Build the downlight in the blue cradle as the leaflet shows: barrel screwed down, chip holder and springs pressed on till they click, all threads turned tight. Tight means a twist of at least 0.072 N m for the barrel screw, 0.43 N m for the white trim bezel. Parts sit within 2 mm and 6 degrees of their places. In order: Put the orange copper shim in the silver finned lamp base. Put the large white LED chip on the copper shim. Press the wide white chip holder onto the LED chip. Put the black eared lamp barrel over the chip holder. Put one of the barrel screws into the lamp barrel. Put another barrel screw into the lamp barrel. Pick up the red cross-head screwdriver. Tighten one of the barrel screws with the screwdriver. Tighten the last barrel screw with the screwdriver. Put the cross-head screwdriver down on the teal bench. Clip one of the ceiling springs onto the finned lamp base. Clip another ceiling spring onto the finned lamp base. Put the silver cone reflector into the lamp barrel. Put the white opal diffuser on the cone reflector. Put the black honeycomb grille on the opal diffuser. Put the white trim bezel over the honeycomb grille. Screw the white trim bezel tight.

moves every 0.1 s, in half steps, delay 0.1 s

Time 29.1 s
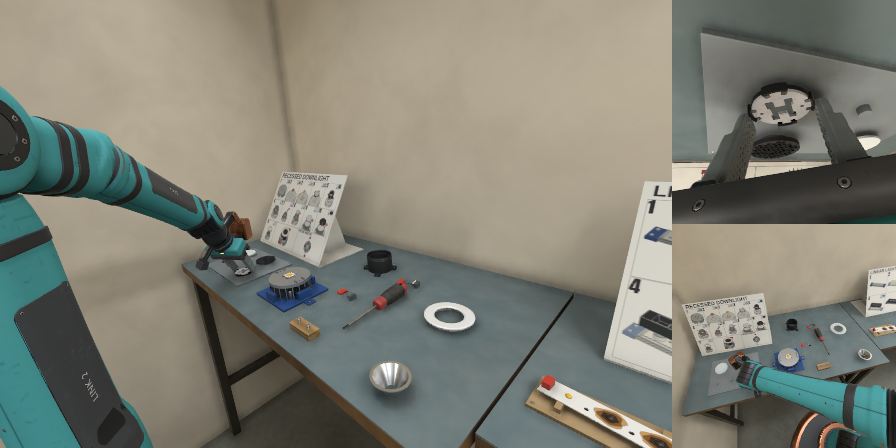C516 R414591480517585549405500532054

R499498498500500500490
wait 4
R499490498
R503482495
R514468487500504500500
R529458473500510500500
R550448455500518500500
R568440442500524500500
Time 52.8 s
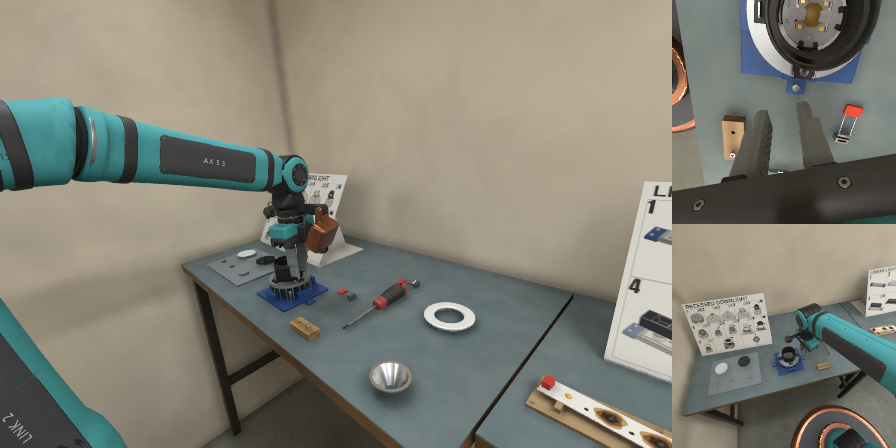C516 R466574423500600500544500590024

R514520425500412500500
R514520423500412498500
R515518424500412498500
R514520424500412498500
R515520425498412500500
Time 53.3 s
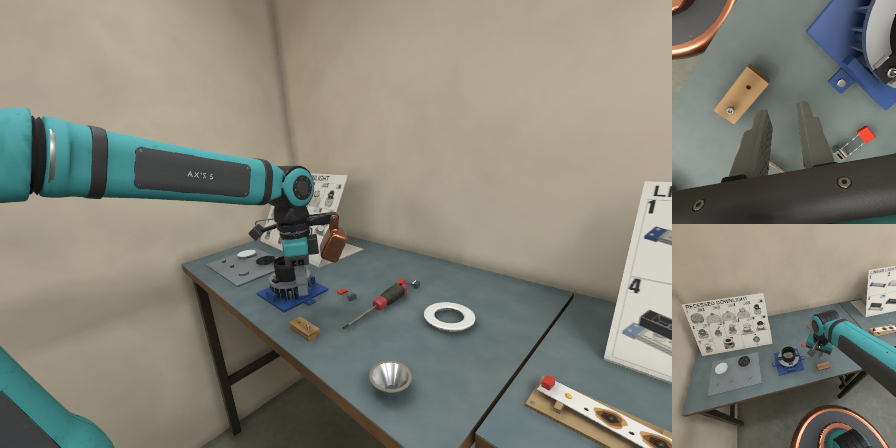C516 R469578408500600500485500599024

R514522429498416499500
R511526444498434499500
R506530462500456500500
R502522480501476498500
R500512490
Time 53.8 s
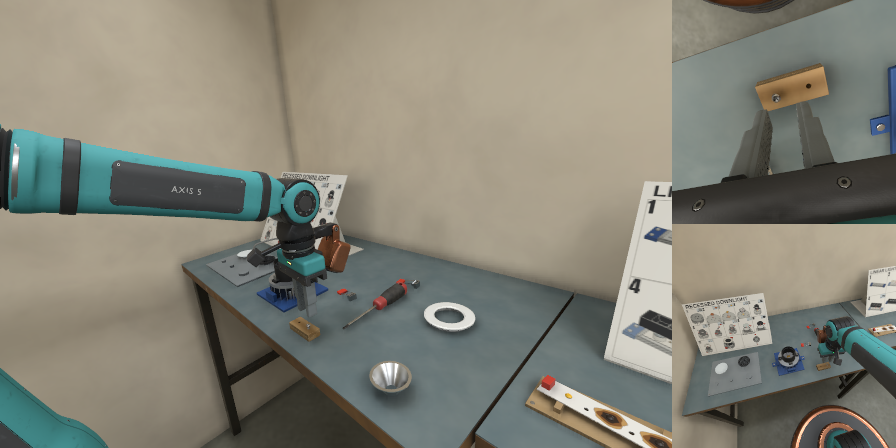C516 R472584396500600500438500578024

hold
hold
hold
R498508499
R498518499
R498526499
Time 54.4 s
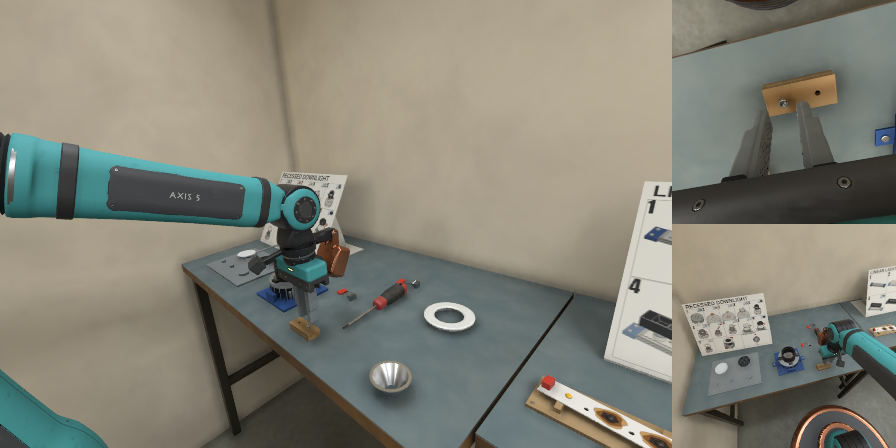C516 R472586395500600500434500575024

R498524499
R497516500
R497508500
hold
R498500499500500500476
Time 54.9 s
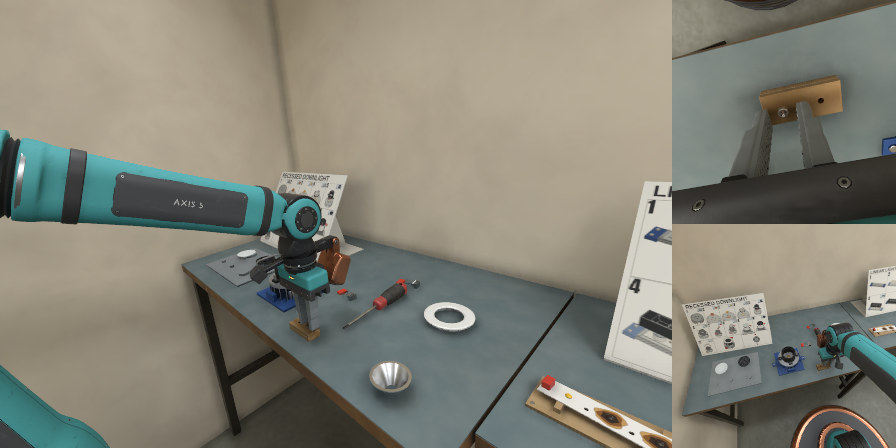C516 R472590395500600500434500575024

hold
hold
hold
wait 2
R498488499
R496480502
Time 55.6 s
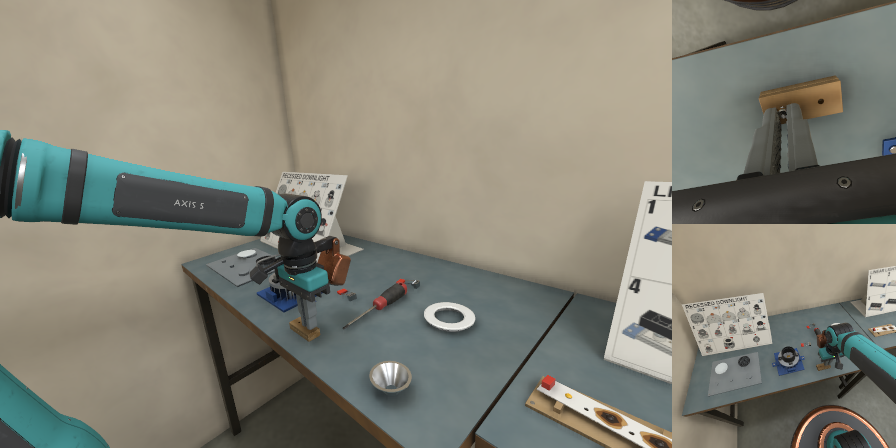C516 R472590395500600500434500575008

R485468514500492500500
R471460530500482500500
R449450557500466500500
R433444577500454500500
R419442592500444500500
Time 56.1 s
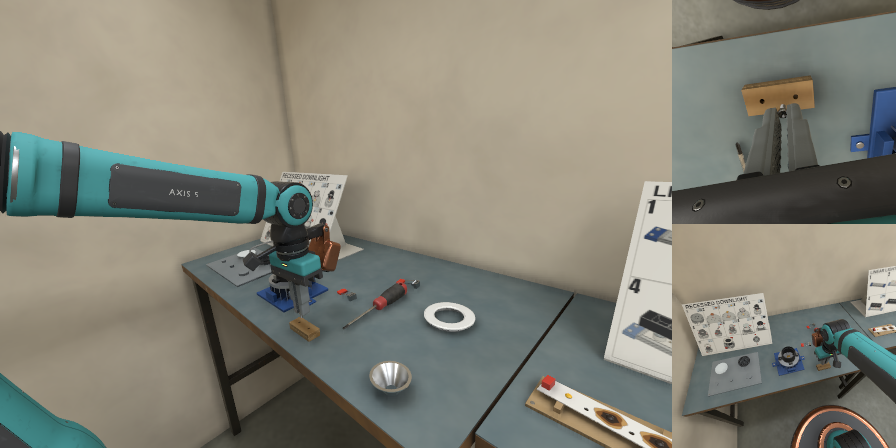C516 R466582402501600500424501565008

R411440599500440503500
R409440603500438503500
R410440603501438502500
R416442601501436502500
R426446599501434502500
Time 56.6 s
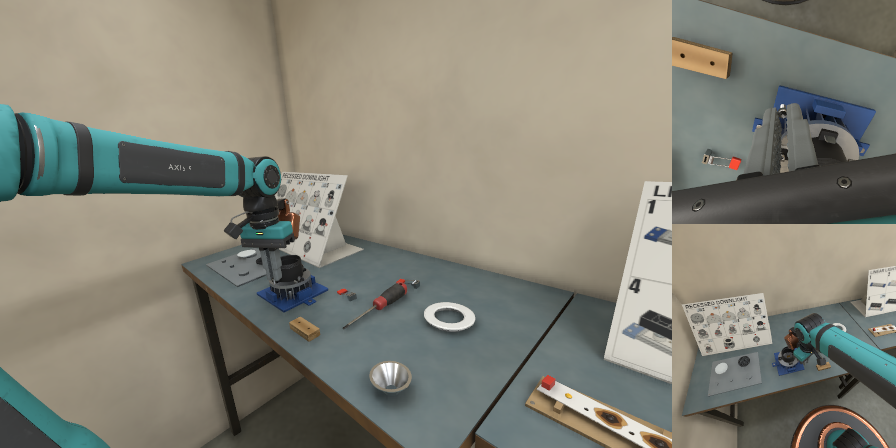C516 R451572420501600499405501531008

R449450591501432502500
R471458585500430502500
R491464575500428502500
R505472570500428502500
R515478564500428502500
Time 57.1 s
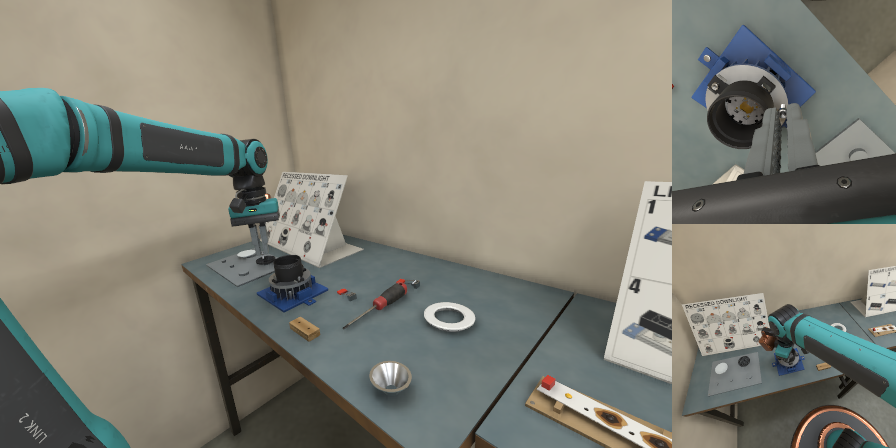C516 R443563438500600499401500484008

R521488562502428502500
R523508558502432501500
R521534551502438501500
R514562536500456500500
R508580520500474500500
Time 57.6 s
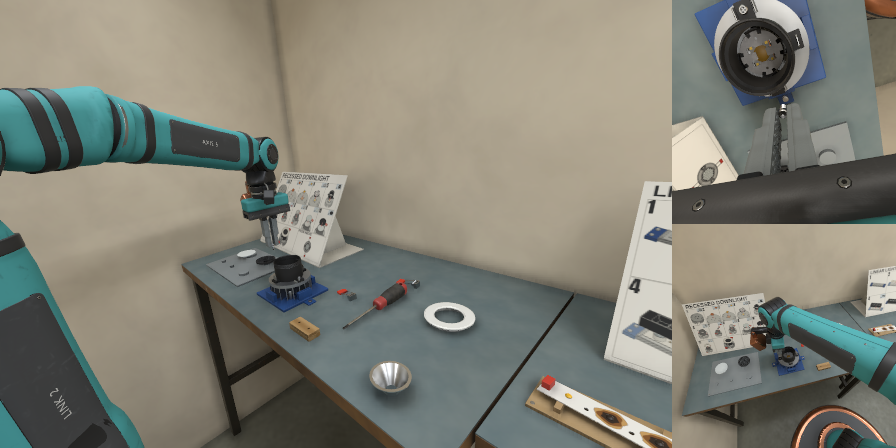C516 R447565451500600500422499438008

R502578507
R500564500
R500538497
R500520497
hold
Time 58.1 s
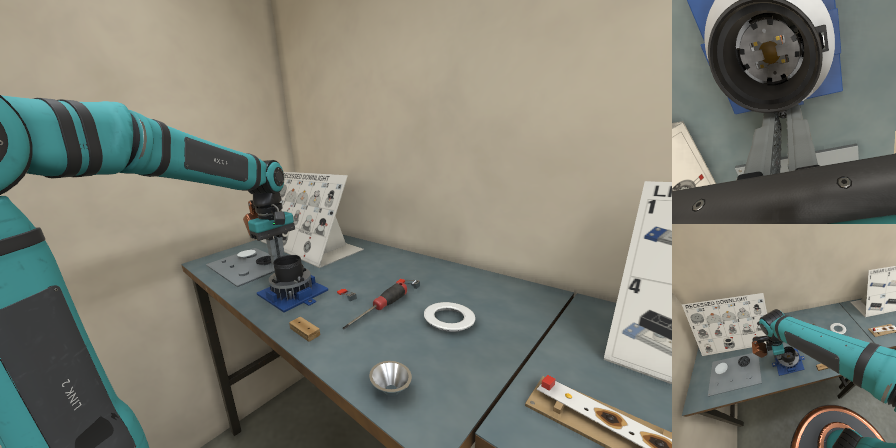C516 R447577452500600500425499434008

hold
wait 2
R500502497
R498508496501498498500
R498512496
R498512496
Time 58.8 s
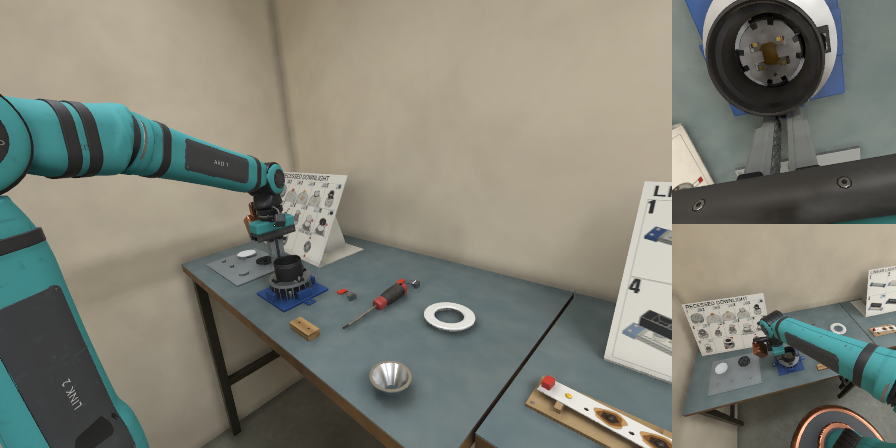C516 R448579452500600500425500434008

R500508497
hold
hold
hold
R499500499
R499502499
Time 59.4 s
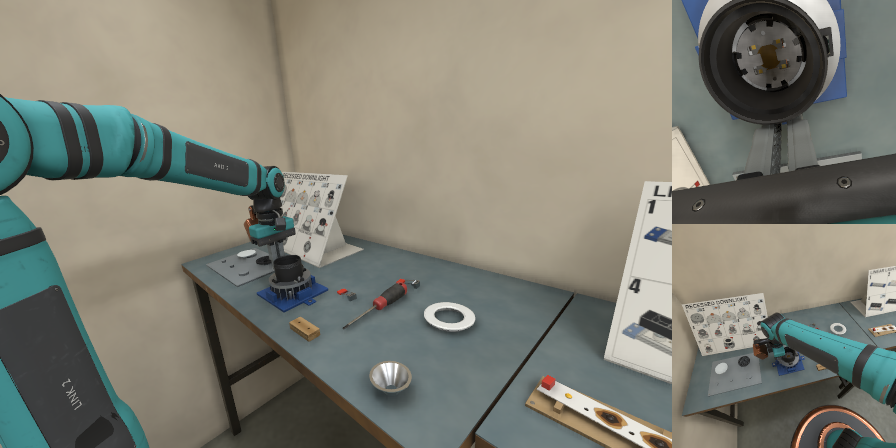C516 R448580452500600500425500434008

R499504499
R500506497500500500510
hold
hold
hold
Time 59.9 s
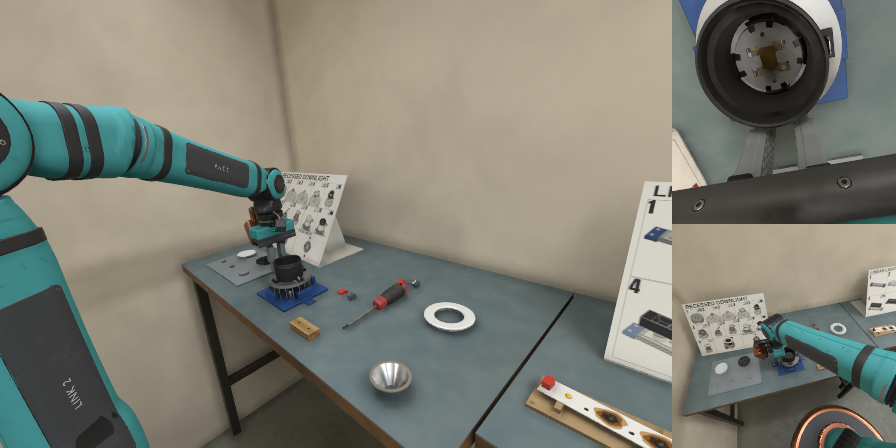C516 R448581452500600500425500434018

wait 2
R500484497
R500468497
R500446497
R503434497500502500500
R515430492499510499500
R532432485497520497500
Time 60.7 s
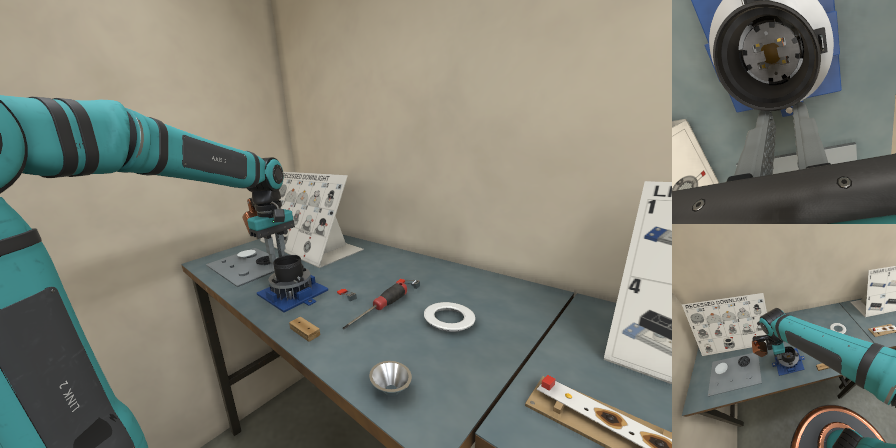C516 R448574452500600500425500434018

R551450478495532496500
R567466472495540496530
R575482469495546496500
R580488466493548496500
R577490465493548496500
